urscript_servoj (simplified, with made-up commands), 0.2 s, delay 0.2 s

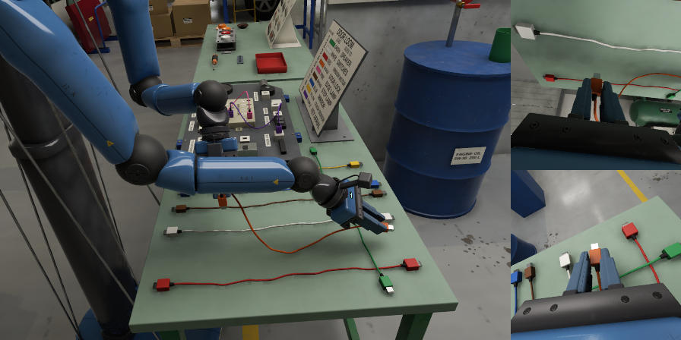R joints -13 17 67 -12 -33 -154, 695 -95 61, 78 7 -62, -3 -99 -15, 18. L joints -39 -9 118 18 -82 -41, 338 -81 118, 14 -51 -85, 98 17 6, 18. Torso joints 801. Base. Camera 521 -730 634, -13 82 -56, 99 13 -4
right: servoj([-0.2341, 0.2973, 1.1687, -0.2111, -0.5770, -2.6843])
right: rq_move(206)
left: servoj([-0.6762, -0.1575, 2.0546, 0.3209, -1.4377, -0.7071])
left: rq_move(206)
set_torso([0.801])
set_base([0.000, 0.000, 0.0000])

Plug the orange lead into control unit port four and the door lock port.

right: servoj([-0.2746, 0.3609, 1.2261, -0.1759, -0.8757, -2.3462])
right: rq_move(255)
left: servoj([-0.5581, -0.0021, 1.9307, 0.2443, -1.5515, -0.8656])
left: rq_move(255)
